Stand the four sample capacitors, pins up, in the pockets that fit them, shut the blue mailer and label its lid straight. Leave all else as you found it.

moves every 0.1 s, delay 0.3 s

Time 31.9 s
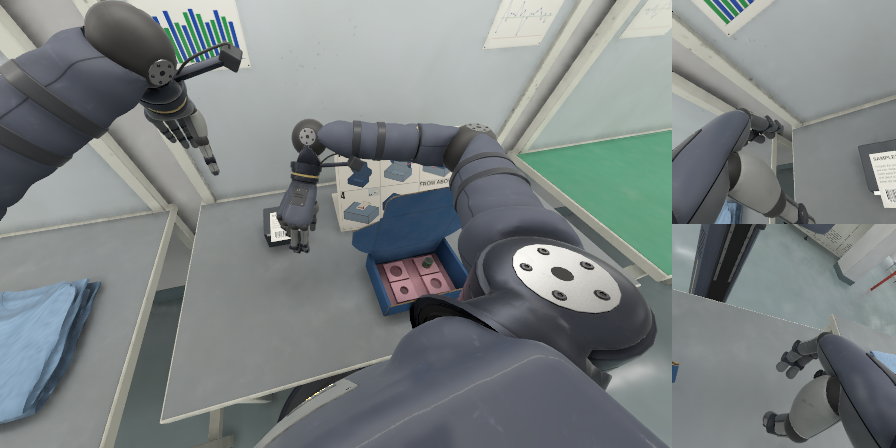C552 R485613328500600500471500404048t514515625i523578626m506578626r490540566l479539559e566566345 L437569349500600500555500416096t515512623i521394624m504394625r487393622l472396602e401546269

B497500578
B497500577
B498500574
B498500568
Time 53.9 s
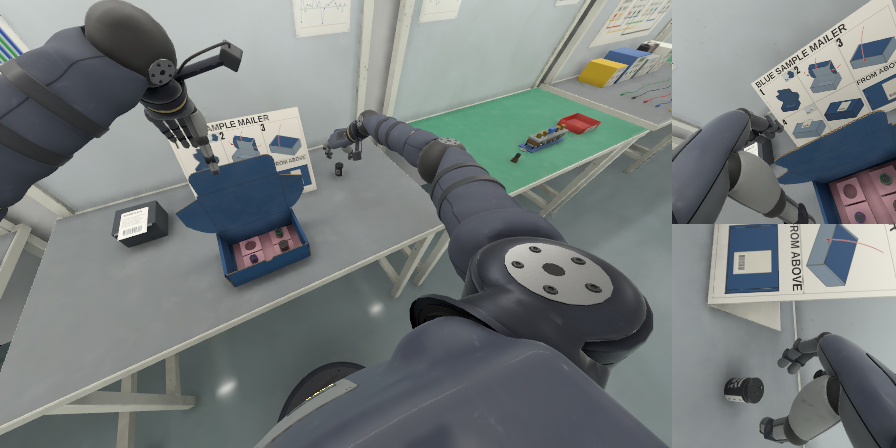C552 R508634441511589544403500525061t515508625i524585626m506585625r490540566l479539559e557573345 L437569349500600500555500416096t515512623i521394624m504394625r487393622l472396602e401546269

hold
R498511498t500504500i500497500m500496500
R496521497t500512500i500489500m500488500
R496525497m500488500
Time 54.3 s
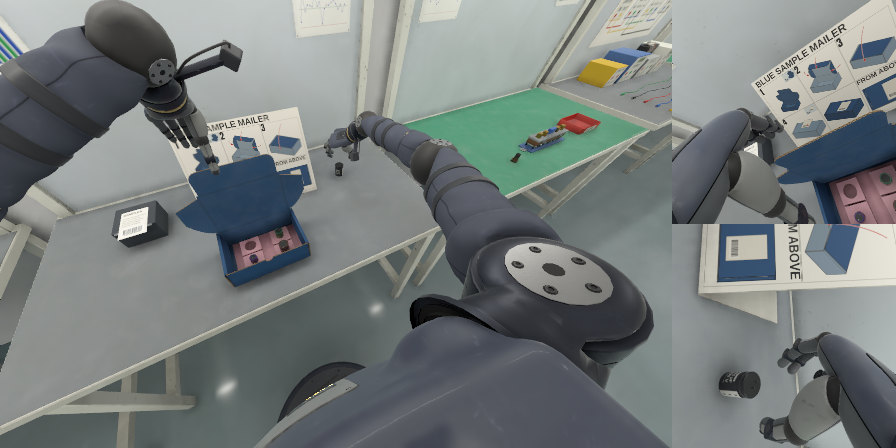C552 R508634443513588545404500528061t515508625i524585626m506585625r490540566l479539559e553574346 L437569349500600500555500416096t515512623i521394624m504394625r487393622l472396602e401546269

R498522498t500511500i500488500m500487500
R500517498t500510500i500494500m500494500
R500512498t500503500i500493500m500494500
R500506499t500499499i500498499m500498499
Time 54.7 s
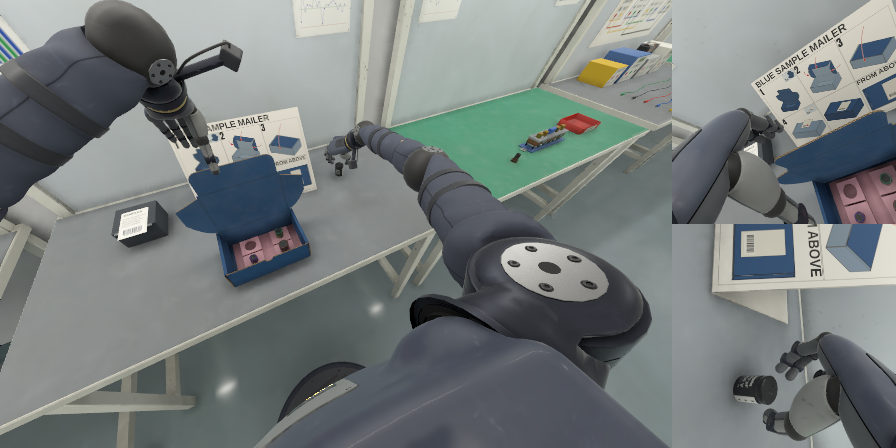C552 R507643442513588545404500528040t515519625i524575626m506573626r490540566l479539559e550578345 L437569349500600500555500416096t515512623i521394624m504394625r487393622l472396602e401546269

Rt501505498i499495498m500495498r500500499l500500499
Rt501514497i499494499m500494498r500500497l500500497
Rt502518496i499493499m500493498
R500498500r500500497l501501497
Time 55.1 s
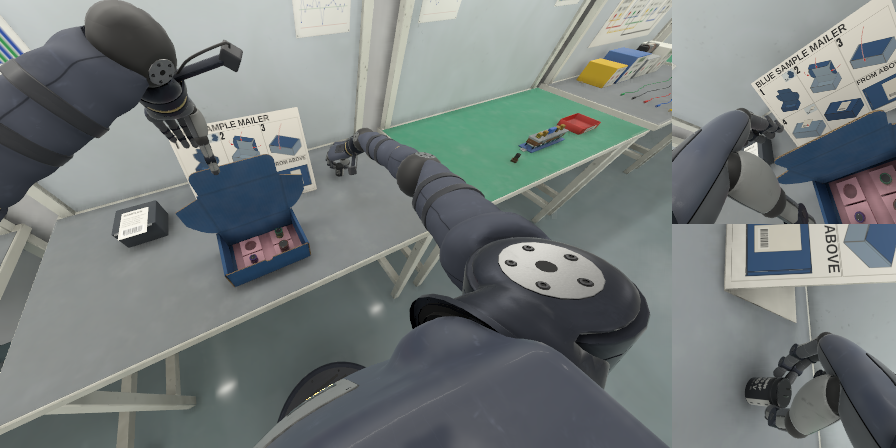C552 R507647442513588545404500528031t515522624i524568625m506568625r490540566l479539559e547581344 L437569349500600500555500416096t515512623i521394624m504394625r487393622l472396602e401546269

R498486498500497500500t502517496i499492498m500491497r500500497l501501498
R496474493500494501500t501511498i499494499m500493498l501501498
R494471480499490501500t501512498r500500497l500500498
R492476465499487502500t500513497i499493498l500500498e547485498
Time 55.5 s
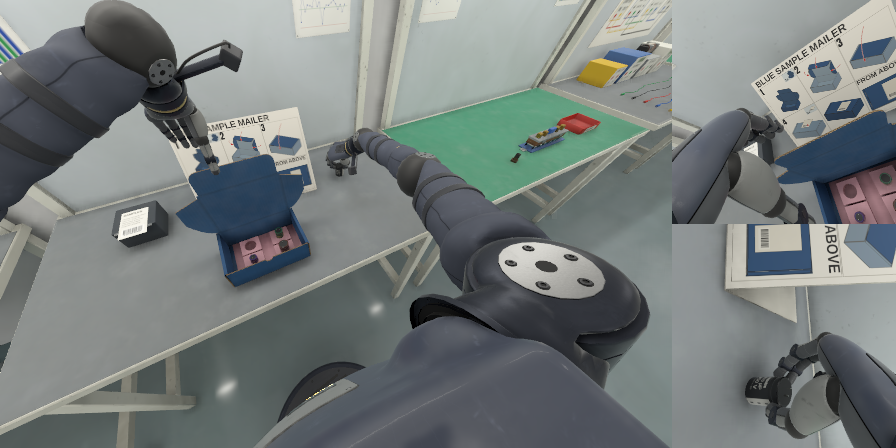C552 R507646442513588545404500528028t516524624i524568626m506568625r490540562l479540556e547581344 L437569349500600500555500416096t515512623i521394624m504394625r487393622l472396602e401546269

R492482454499486502500t501515496m499492497r500501497l500500498
R494486447498485503500t501517496i499492498l500501498
R496487444498485503500m500491497r500501498
R498488444499485502500r500501499l500501499
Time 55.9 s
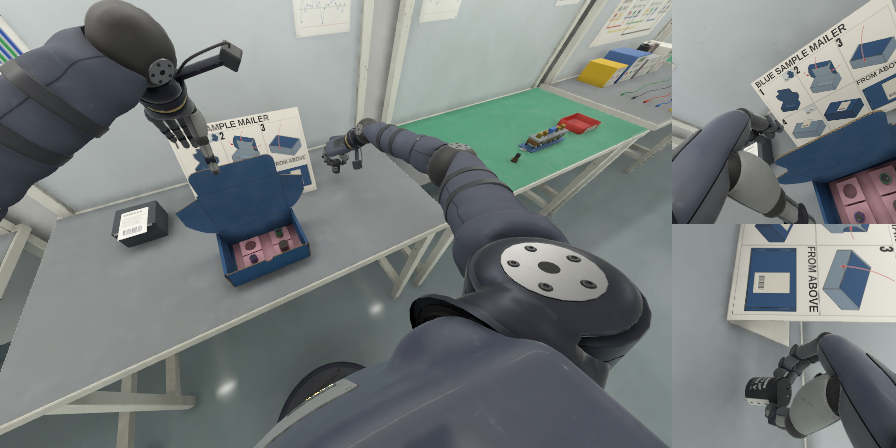C552 R503636432505589546401499512029t515524624i523567626m506567625r490540559l479540553e562575344 L437569349500600500555500416096t515512623i521394624m504394625r487393622l472396602e401546269

R497488444499485502500r500501499l500501499
R496488444499485501500
R491488446499484501500
R487488447499484501500r500502499
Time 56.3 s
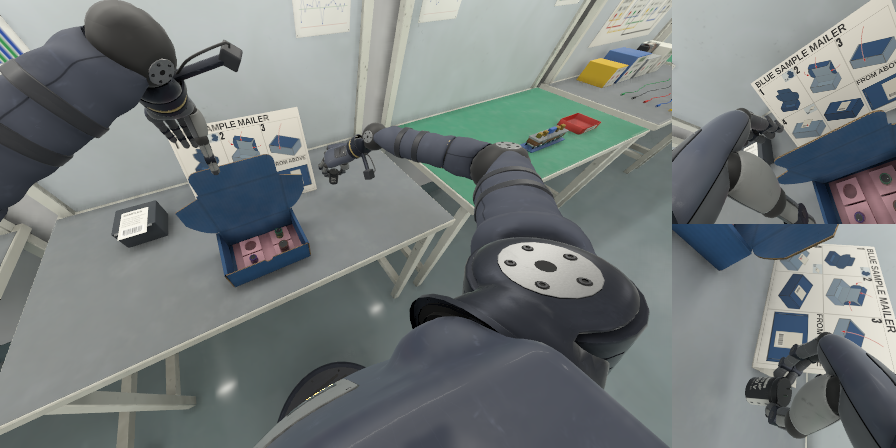C552 R501631408492589545400496491028t516524624i524567626m506567625r490541557l478541551e582571338 L437569349500600500555500416096t515512623i521394624m504394625r487393622l472396602e401546269

R480489449500485501500e507492497
R474490451500485500500
R467492455500486500500
R462494459500487500500
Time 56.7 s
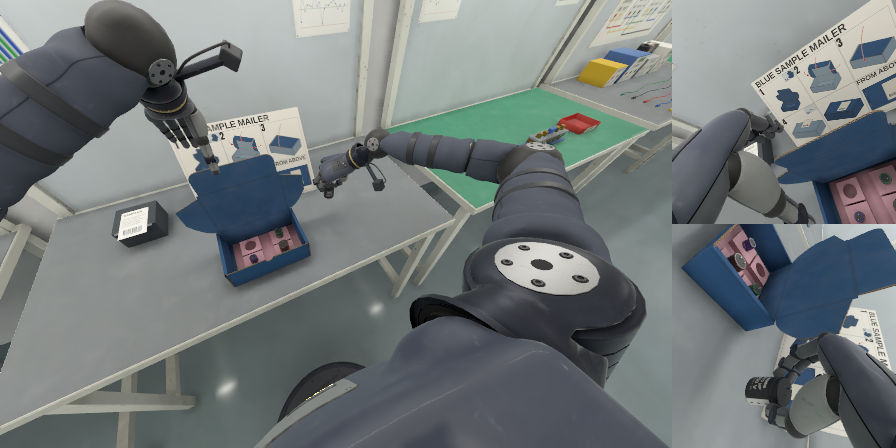C552 R496626385481589542405495469028t516524624i524567626m507567625r490543556l478542551e591569333 L437569349500600500555500416096t515512623i521394624m504394625r487393622l472396602e401546269

R457496464501488499500
R454498468501489499500
R451501471501490499500e463507516
R450503474501492500500e456505516
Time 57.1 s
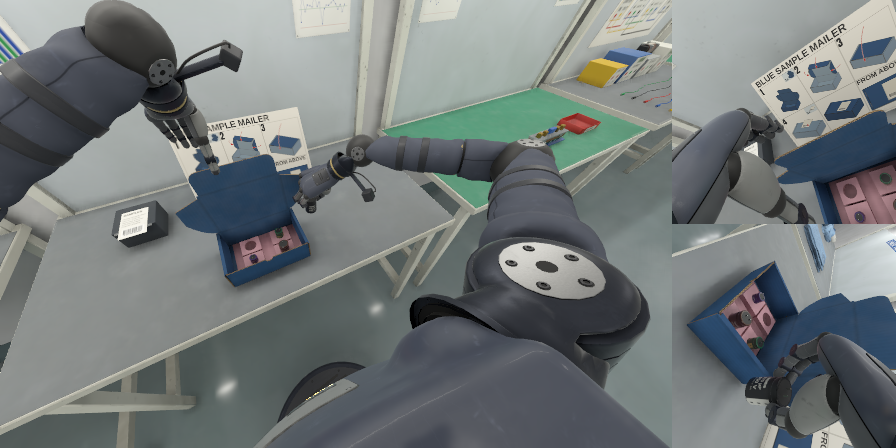C552 R481623367474589538413495451028t516524624i524567626m507567625r490543556l478542551e588568335 L437569349500600500555500416096t515512623i521394624m504394625r487393622l472396602e401546269

R449505478501493500500e452507514
R448507480501493499500
R450511483501494499500
R453514486501495500500
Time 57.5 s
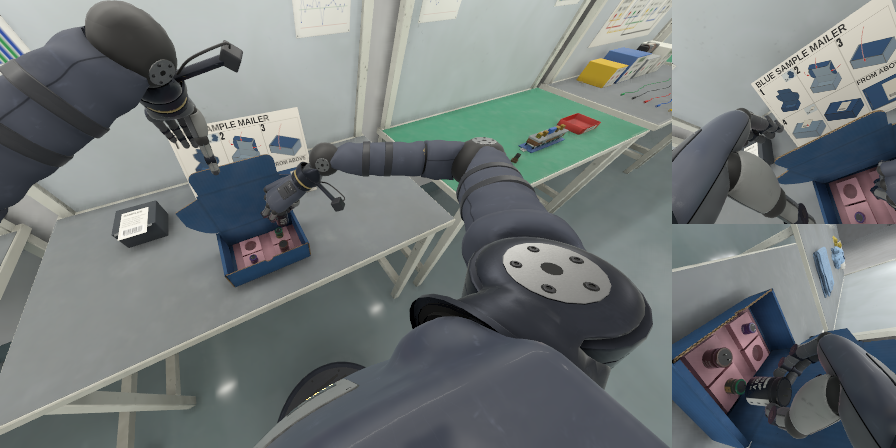C552 R460624355470588536420497440028t516524624i524567626m507567625r490543556l478542551e572571342 L437569349500600500555500416096t515512623i521394624m504394625r487393622l472396602e401546269

R463517490501496500500
R476517494501496500500
R488513497
hold
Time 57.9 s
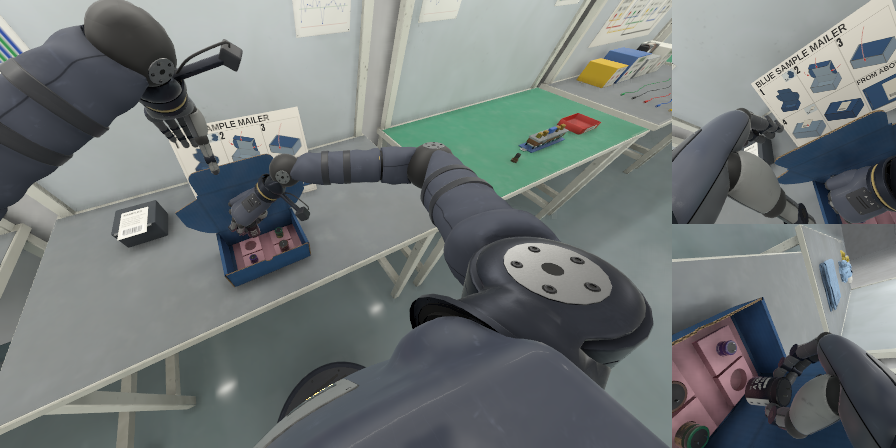C552 R440629349468589534426499433028t516524624i524567626m507567625r490543556l478542551e552576345 L437569349500600500555500416096t515512623i521394624m504394625r487393622l472396602e401546269

hold
hold
R500500500
hold
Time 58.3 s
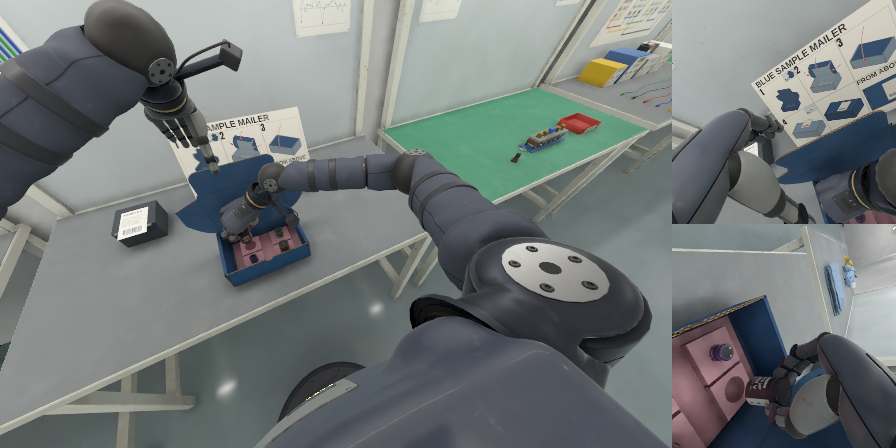C552 R435633348468588534428500431028t516524624i524567626m507567625r490543556l478542551e544579345 L437569349500600500555500416096t515512623i521394624m504394625r487393622l472396602e401546269

R500503500
R500511500499500499500
R500519500498500497500
R500520500
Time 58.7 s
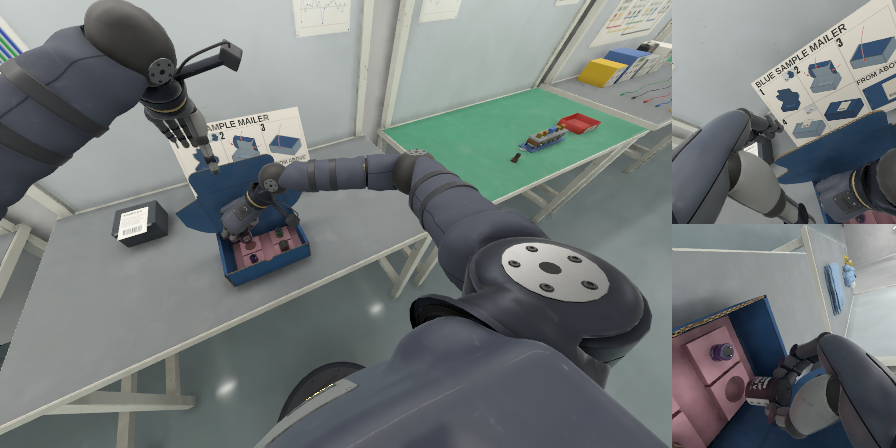C552 R435633348467588534428500431028t516524624i524567626m507567625r490543556l478542551e544579345 L437569349500600500555500416096t515512623i521394624m504394625r487393622l472396602e401546269

R500517500499500499500
R500512500
R500509499e498501499
R500507500
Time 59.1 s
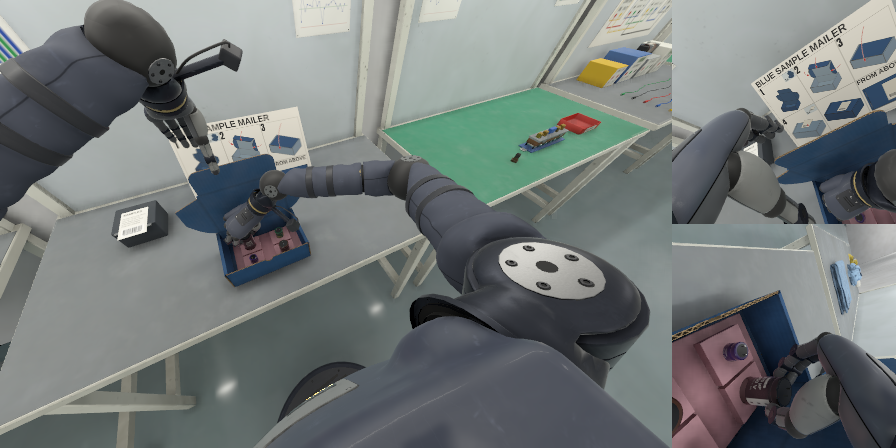C552 R435641348470590532428500431028t516524624i524567626m507567625r490543556l478542551e542582344 L437569349500600500555500416096t515512623i521394624m504394625r487393622l472396602e401546269

R500506500
hold
hold
hold
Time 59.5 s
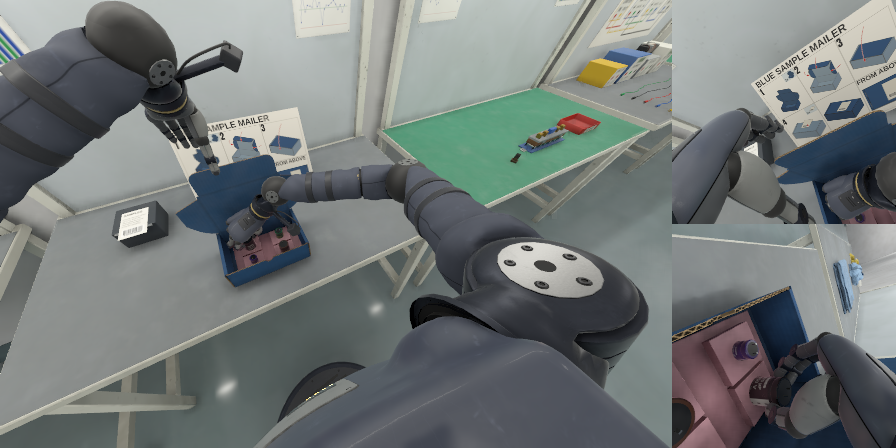C552 R435645348470590532428500431028t516524624i524567626m507567625r490543556l478542551e541584343 L437570349500600500555500416096t515512623i521394624m504394625r487393622l472396602e401546269

hold
Lr500504501
Li501500500m501500500r500524499l501512505
Li502500500m502500500r501558481l504543504
Li502500500r502559455l507562480
Lr503536450l505549456
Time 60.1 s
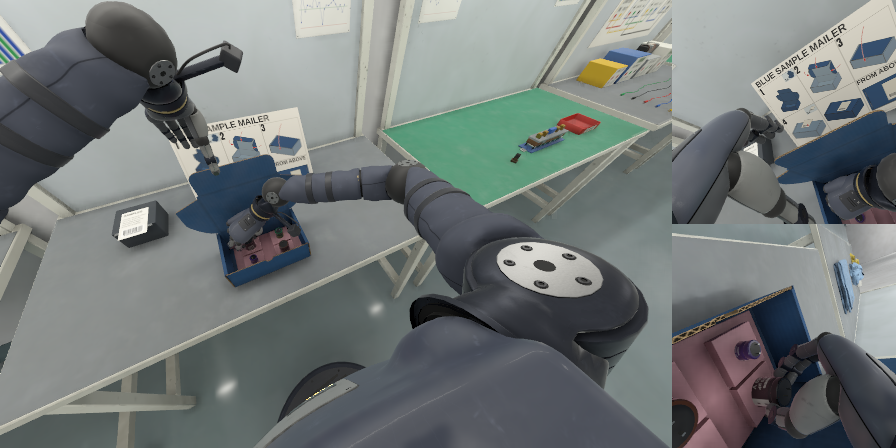C552 R435645348470590532428500431028t516524624i524567626m507567625r490543556l478542551e541584343 L437570349500600500555500416096t515512623i521394624m504394625r488396622l472396602e401546269

Lr501510469l503521458
Lr501501490l500501477
Lr500500498l501499495
R500501500t500511498i500495499m499494498 L499500500501501500500t500495501i501509501m500506500r500499495l501499497
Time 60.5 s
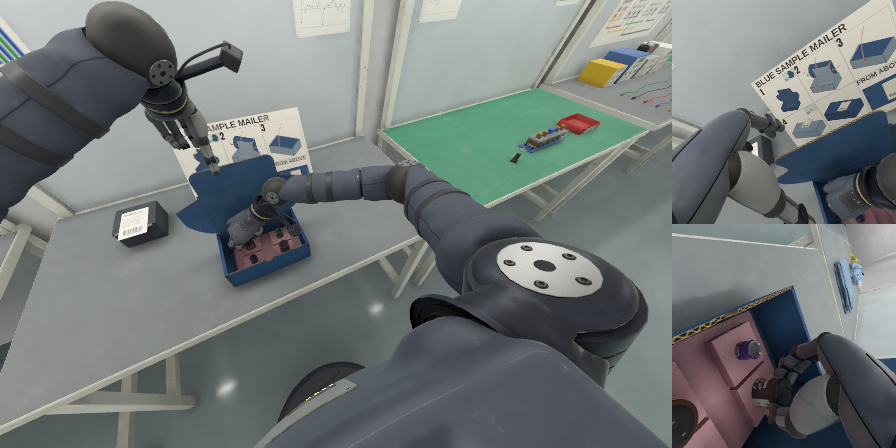C552 R435645348470590532428500431028t516524624i524567626m507567625r490543556l478542551e541584343 L437570349500600500555500416096t515512623i523394624m506394625r490460575l478462574e401546269

R500500500t500503500i500499500m500499500 L497502501504502498500t500488501i501515501m500512500
Rt500499500i500501500m500501500 L493505503508503496500t500488501i500514500m500512500
R500499500t500498500i500503500m501502500 L489508505511505495500t500487500i500511500m500512500l500500499
R500494500t500497500i500504500m500503500 L486510506513506494500t500488500i500512500m500512500
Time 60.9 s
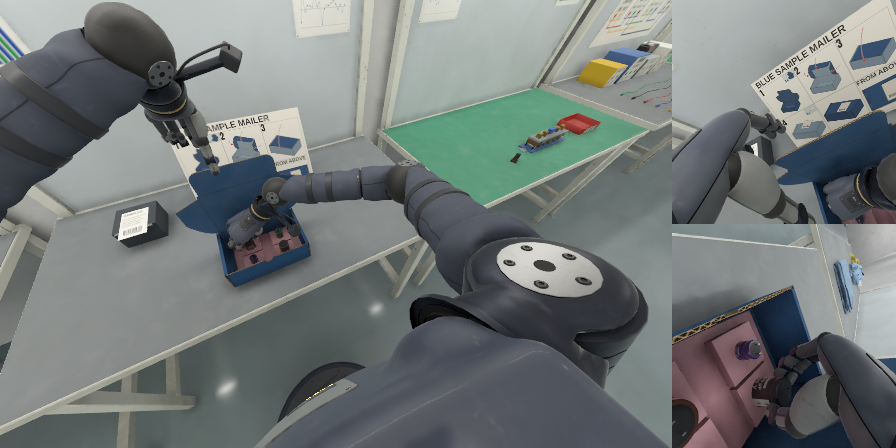C552 R435645348470590532428500431029t515524624i524567626m506567625r490543556l478542551e541584343 L437570349500600501554501416095t515509624i524401625m506397625r490460568l479461561e401546269

R500479500t500495500i500506500m500506500r500499501l500500501 L484512507514506494500t500487500i500513500m500512500
R502467501499501500500t500491500i500511500m500512500r500498504l500498504 L483512508514506494500t500488500i500512500m500512500
R509465502495506501500t500493500m500510500r500499503l500499503 L484511507513505495500t500489500i500512500m500512500
R518469503492511502500i500505500r500498506l501498505 L486510506511505495500t500490500i500512500m500512500
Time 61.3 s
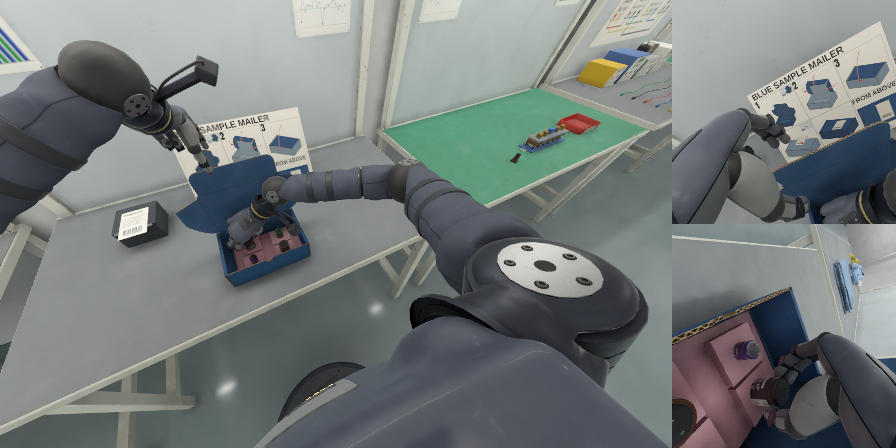C552 R435644348470590532428500431035t515521625i524571626m507570626r490543556l478542551e542584343 L433573352509598517548511413062t515492624i524418625m506414625r490460566l479461560e394553263

R528475506490514503500r500499504l500500503 L491507505509504496500t500491500i500505500m500512500
R534480508488515503500r500500504l500500503e540489500 L495504503507502497500t500490500i500504500m500505500
R536482508488515503500r500500502l500500502 L498501501t500497500m500505500
R535482508488515503500r500500502 Lt500496500
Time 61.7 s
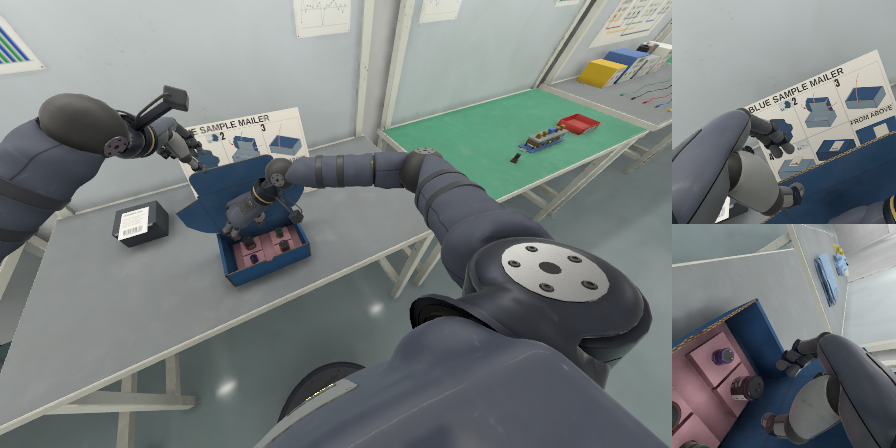C552 R440630349471592528421493440053t515513625i524581626m507581626r490541561l478540556e548578345 L427578356518593533543523412033t515479624i524433625m506429625r490460566l479461560e387563255

R533482509488515503500r500500502 L500500500t500496499i499503499m500504499
R531482510488516503500r500500502l501500501 Lt500499500i500501500m500501500
R529482511489516503500r500499501 L500500500500501500500t500499500
R527483511489515502500
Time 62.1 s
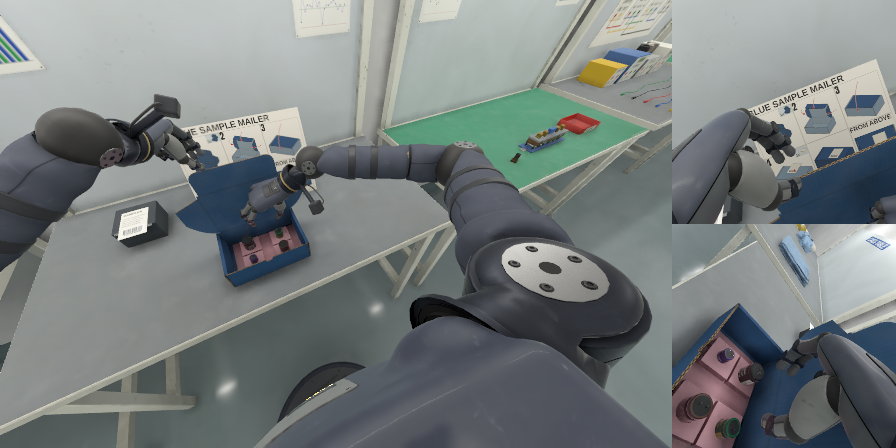C552 R455622352472594518410480461053t515513625i524581626m507581626r490541564l478540558e565574344 L426578357520591537542526413022t515472625i524435625m506436625r490460566l479461560e385566252

R525482511489515502500l500499501 L500500499500500500500
R523482512489516502500
R520482513488516502500 L500500500
R518482513488515503500
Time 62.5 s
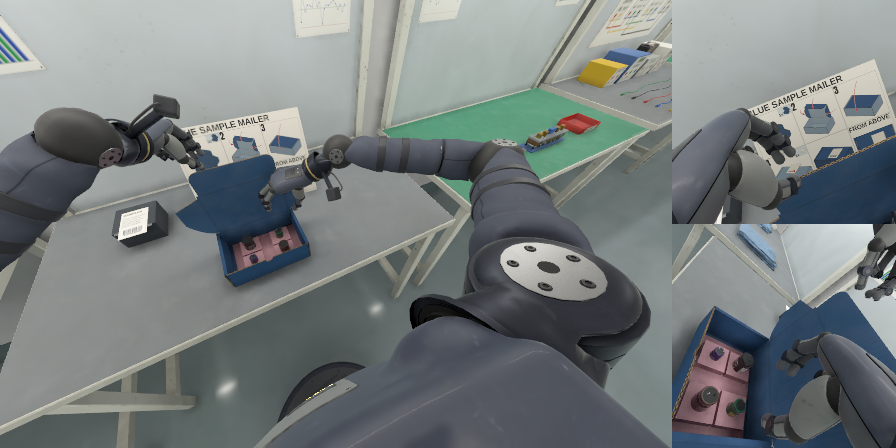C552 R467614356471595509405472487053t515513625i524581626m507581626r490540566l479540559e579571339 L426578357520591537542526413019t515471624i524436625m506436625r490460566l479461560e385567252

R516483514489515503500
R514484515489516502500
R512485516489516502500
R511486517489516502500
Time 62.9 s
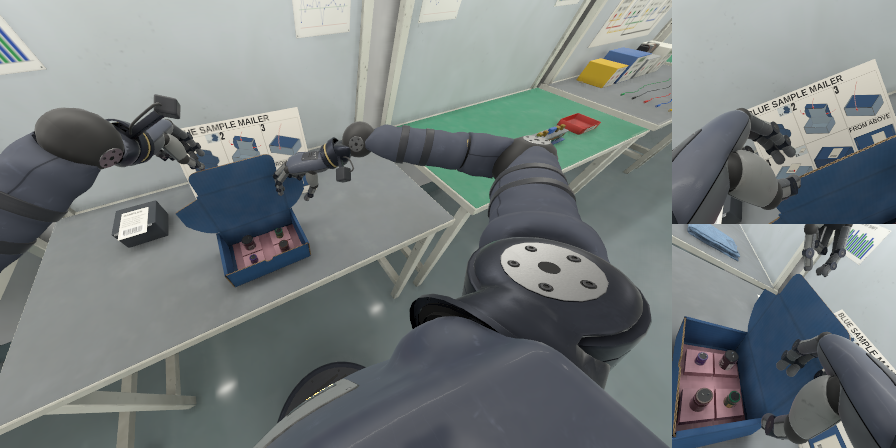C552 R476606361468595499406468514053t515513625i524581626m507581626r490540566l478539560e589567335 L426578357520591537542526413019t515470624i524436625m506436625r490460566l479461560e385567252

R509488517488515502500e506493497
R508490517488515503500e504493498
R506492518488515503500
R505494518489515502500
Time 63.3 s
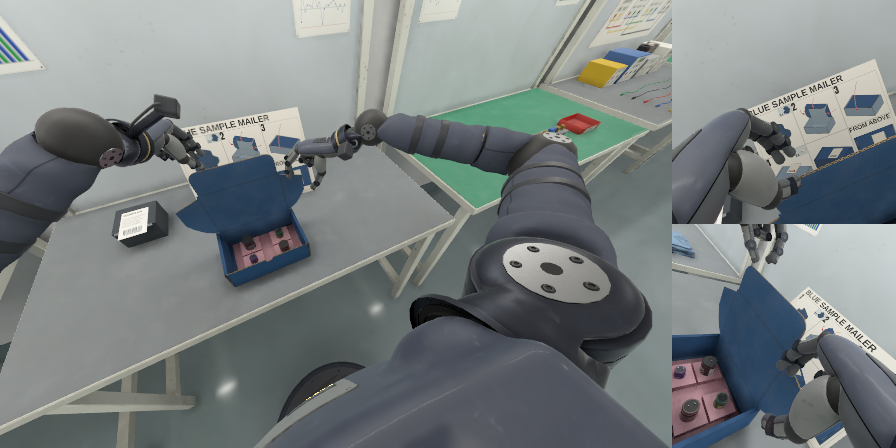C552 R481600367464593492414470541053t515513625i524581626m507581626r490540566l478539560e593564333 L426578357520591537542526413019t515470624i524436625m506436625r490460566l479461560e385567252

R503497517489515502500
R502501516488515503500
R501504515488515503500
R500506513488515503500
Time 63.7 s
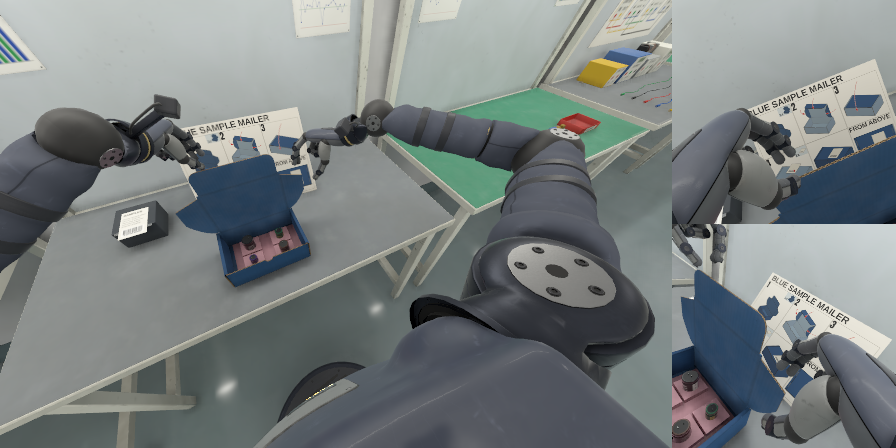C552 R483597375457589485426476563053t515513625i524581626m507581626r490540566l478539560e594562332 L426578357520591537542526413019t515470624i524436625m506436625r490460566l479461560e385567252

R498509511489515503500
R497511508489515503500
R495512505489515503500
R494512503490514503500
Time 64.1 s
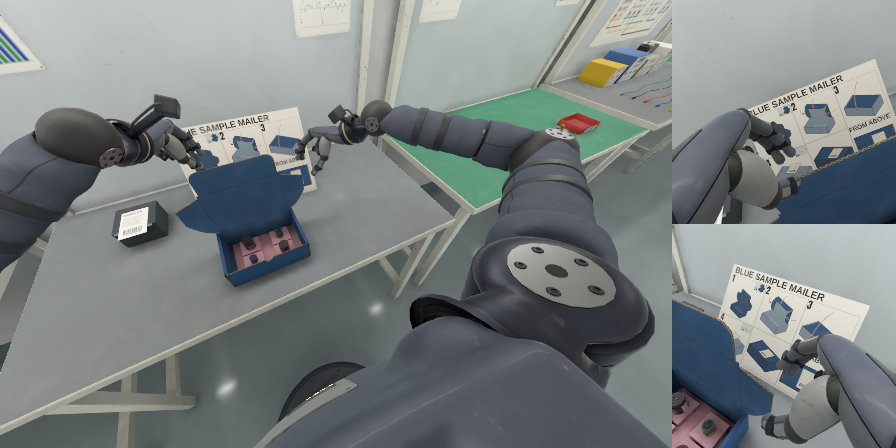C552 R483599381449583479443486581053t515513625i524581626m507581626r490540566l478539560e593562333 L426578357520591537542526413019t515470624i524436625m506436625r490460566l479461560e385567252

R494510500492511502500
R496507499495508501500
R498503499498504501500
hold
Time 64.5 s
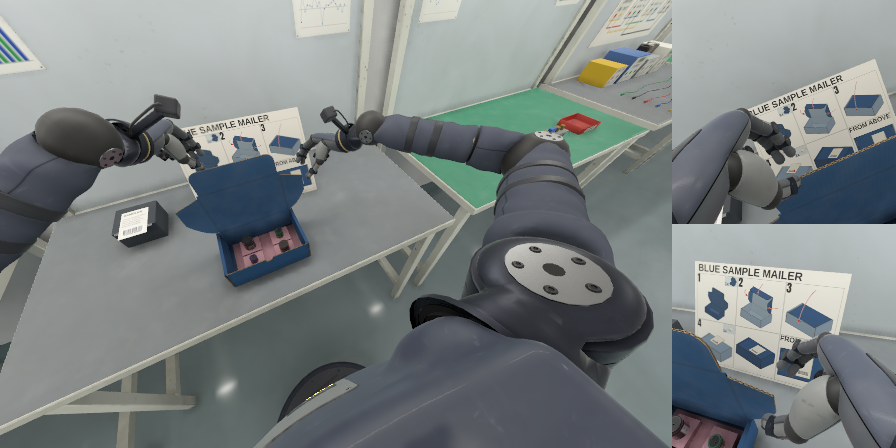C552 R481604383441578478462497592053t515513625i524581626m507581626r490540566l478539560e591564334 L426578357520591537542526413019t515470624i524436625m506436625r490460566l479461560e385567252

hold
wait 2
Rt500506500i500494500m500494500 L499510499t500495500i500505500m500505500
Rt500512500i500488500m500488500 L499519498
Rt500512500i500487500m500487500 L500521498t500495500i500506500m500506500
